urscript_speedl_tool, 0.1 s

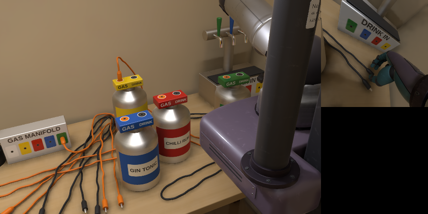R 409 635 1082, 2 100 1, -12 -1 99, 22, tips 15 28 125, 24 65 126, 6 65 125, -10 40 66, -21 39 59. Base. Camera 1464, -2 50 87, 100 5 0

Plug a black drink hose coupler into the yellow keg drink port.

speedl(in_tool([-0.009, 0.015, 0.038, 0.01, 0.00, -0.09]), a=5)
rq_move(196)
set_thumb([0.000, 0.000, 0.000])
set_index([0.000, 0.000, 0.000])
set_middle([0.000, 0.000, 0.000])
set_ring([0.000, 0.000, 0.000])
set_little([0.000, 0.000, 0.000])
set_base([0.000, 0.000, 0.00])
